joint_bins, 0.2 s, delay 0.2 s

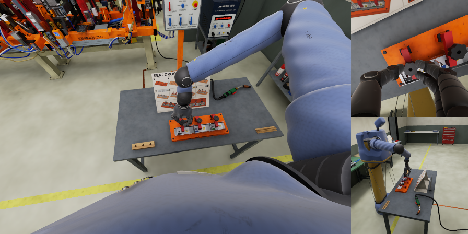R joints 94 30 -122 126 -62 -15 -65, 535 -114 104, 0 1 -100, -41 -91 -1, 24, tips 0 -24 176, 15 22 177, -15 24 177. Torso joints 863. Base. Head -8 58. Camera 126 -15 843, 52 -7 -85, -14 -99 0

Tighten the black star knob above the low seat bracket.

125 130 131 127 125 127 200 17 128 128 128 128 128 128 128 128 128 130 128 128 128 128 128
